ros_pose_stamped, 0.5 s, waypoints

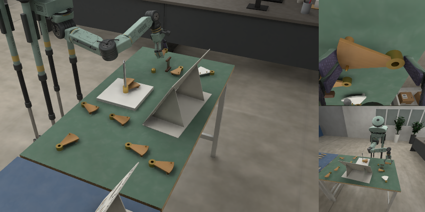R 721 343 59, 27 12 -95, -20 98 7, 104. Base. Camera 1643 -1233 947, -42 70 -58, 85 52 1
pose: {position: {x: 0.7211, y: 0.3428, z: 0.0590}, orientation: {x: -0.095, y: 0.984, z: 0.050, w: 0.143}}
gripper: {position: 0.1041}
base: {forward: 0.0000, left: 0.0000, turn_left: 0.000}

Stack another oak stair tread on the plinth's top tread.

pose: {position: {x: 0.7251, y: 0.1982, z: 0.1183}, orientation: {x: 0.266, y: 0.962, z: 0.005, w: 0.067}}
gripper: {position: 0.0929}
